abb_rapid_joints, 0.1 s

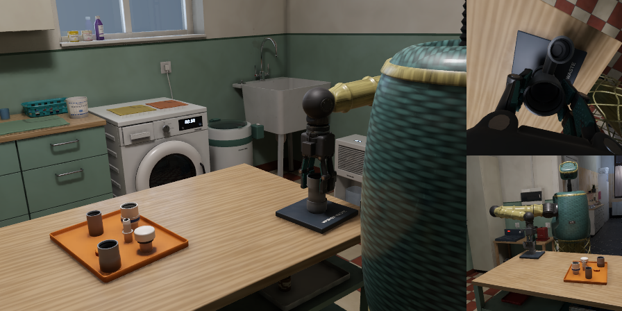R joints 128 83 48 141 90 84 -19, 451 -357 101, 0 2 -100, -97 26 1, 54. Torso joints 616. Base. Camera -33 770 561, 54 -79 -29, -83 -55 -4
MoveAbsJ [128.3,83.3,48.2,140.8,90.4,83.9,-19.0], vmax, fine, tool0;
g_MoveTo 54.2;
Set_torso [615.7];
Set_base [0.0,0.0,0.0];

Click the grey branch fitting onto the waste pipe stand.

MoveAbsJ [128.4,83.2,48.3,140.7,90.6,83.9,-19.0], vmax, fine, tool0;
g_MoveTo 44.3;
